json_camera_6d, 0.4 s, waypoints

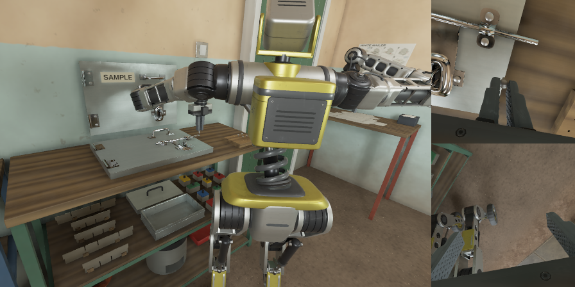R 534 -149 913, -6 93 36, 100 5 4, 110. L -79 -78 1067, -6 93 37, 77 -19 61, 10. Base. Camera 415, 6 -93 -36
{"right": {"position": [0.534, -0.149, 0.913], "rotation": [-0.017, -0.365, 0.931, 0.998, 0.053, 0.039], "gripper": 0.110}, "left": {"position": [-0.079, -0.078, 1.067], "rotation": [-0.638, -0.318, 0.701, 0.768, -0.193, 0.611], "gripper": 0.010}, "base": [0.000, 0.000, 0.000]}

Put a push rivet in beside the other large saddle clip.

{"right": {"position": [0.534, -0.149, 0.913], "rotation": [-0.017, -0.366, 0.931, 0.998, 0.052, 0.039], "gripper": 0.110}, "left": {"position": [-0.207, -0.049, 1.006], "rotation": [-0.638, -0.316, 0.702, 0.768, -0.188, 0.613], "gripper": 0.000}, "base": [0.000, 0.000, 0.000]}
